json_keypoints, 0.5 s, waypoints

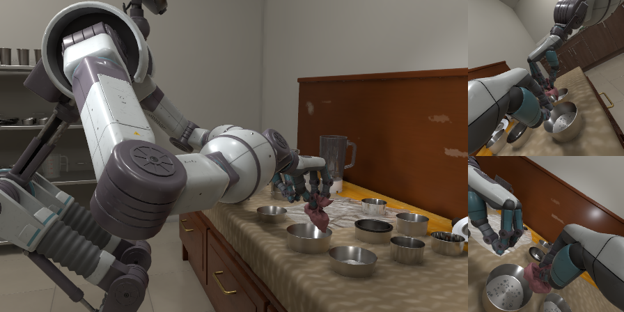R 669 -163 721, 39 18 -90, 82 39 43, 0, tips 20 39 152, 29 58 153, 6 58 153. L 629 -48 695, 22 -46 -86, -37 77 -51, 0, tips 19 -52 151, 32 -63 154, 6 -63 154. Base. Camera 278 -1213 1012, 14 98 -16, 99 -14 1
{"right": {"points": [622.7, -185.0, 829.6, 660.9, -166.8, 716.8, 677.2, -159.0, 725.4], "thumb": [19.7, 39.2, 152.3], "index": [29.5, 57.7, 153.2], "middle": [6.1, 57.8, 152.9]}, "left": {"points": [602.2, 7.8, 798.1, 625.4, -39.9, 690.0, 632.8, -55.4, 700.3], "thumb": [19.4, -51.8, 150.8], "index": [31.5, -63.4, 154.1], "middle": [5.5, -63.2, 153.6]}, "base": [0.0, 0.0, 0.000]}

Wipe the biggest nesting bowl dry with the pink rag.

{"right": {"points": [623.0, -186.7, 829.5, 661.5, -169.4, 716.7, 677.9, -161.7, 725.3], "thumb": [24.5, 64.6, 143.5], "index": [28.5, 42.3, 146.2], "middle": [6.8, 51.6, 149.4]}, "left": {"points": [603.6, 6.0, 798.1, 626.4, -41.9, 690.0, 633.7, -57.5, 700.3], "thumb": [19.7, -50.0, 151.5], "index": [31.2, -64.8, 154.8], "middle": [5.1, -63.8, 154.7]}, "base": [0.0, 0.1, 0.000]}
